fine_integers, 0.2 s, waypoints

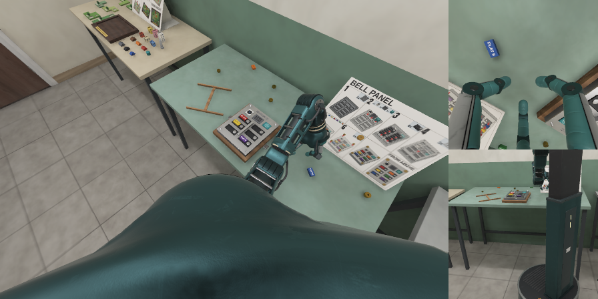R 387 -378 943, 0 0 -100, 69 72 0, 50, tips 0 -33 153, 29 17 152, -29 17 152. Base. Head -7 62. Camera 94 -8 1571, 47 -5 -88, -12 -99 0
38662,-37835,94323,11729,29112,-27,5034,0,-3337,15264,2908,1679,15221,-2897,1673,15250,0,0,0,-1170,10827

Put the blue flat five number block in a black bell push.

31885,-44086,92323,15094,27568,18,4982,0,-3346,15262,2904,1711,15215,-2893,1704,15244,-19,0,-2,-1170,10827
